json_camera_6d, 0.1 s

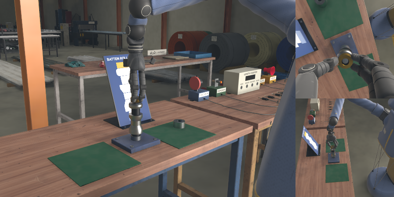R -50 -12 1231, -1 97 25, 26 24 -93, 33, tips 0 -28 176, 15 26 177, -15 27 178. Base. Camera 508, 1 -97 -25
{"arm": {"position": [-0.050, -0.012, 1.231], "rotation": [0.965, -0.060, 0.255, 0.262, 0.244, -0.934], "gripper": 0.033, "thumb": [0.000, -0.028, 0.176], "index": [0.015, 0.026, 0.177], "middle": [-0.015, 0.027, 0.178]}, "base": [0.000, 0.000, 0.000]}

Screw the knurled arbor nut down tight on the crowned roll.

{"arm": {"position": [-0.051, -0.011, 1.230], "rotation": [0.990, 0.042, -0.135, -0.141, 0.246, -0.959], "gripper": 0.018, "thumb": [0.000, -0.019, 0.173], "index": [0.015, 0.020, 0.176], "middle": [-0.015, 0.020, 0.176]}, "base": [0.000, 0.000, 0.000]}
